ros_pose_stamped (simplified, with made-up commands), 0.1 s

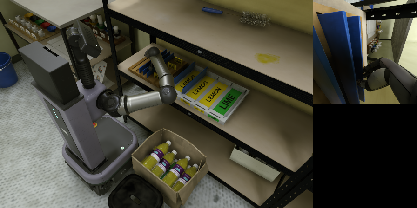R 524 -35 654, 65 -1 -76, 1 100 0, 14, tips 12 26 105, 18 53 105, 3 53 105, -11 54 102. Base. Camera -378 -817 1521, 52 43 -74, 64 -77 0
pose: {position: {x: 0.5243, y: -0.0348, z: 0.6535}, orientation: {x: 0.002, y: 0.939, z: -0.003, w: 0.344}}
gripper: {position: 0.0141}
thumb: {thumb_x: 0.0125, thumb_y: 0.0261, thumb_z: 0.1047}
index: {index_x: 0.0177, index_y: 0.0527, index_z: 0.1051}
middle: {middle_x: 0.0031, middle_y: 0.0529, middle_z: 0.1054}
ring: {ring_x: -0.0109, ring_y: 0.0536, ring_z: 0.1018}
base: {forward: 0.0000, left: 0.0000, turn_left: 0.000}

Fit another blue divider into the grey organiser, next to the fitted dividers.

pose: {position: {x: 0.5251, y: -0.0348, z: 0.6521}, orientation: {x: 0.003, y: 0.939, z: -0.003, w: 0.345}}
gripper: {position: 0.0125}
thumb: {thumb_x: 0.0125, thumb_y: 0.0286, thumb_z: 0.1048}
index: {index_x: 0.0177, index_y: 0.0511, index_z: 0.1051}
middle: {middle_x: 0.0031, middle_y: 0.0504, middle_z: 0.1054}
ring: {ring_x: -0.0109, ring_y: 0.0516, ring_z: 0.1018}
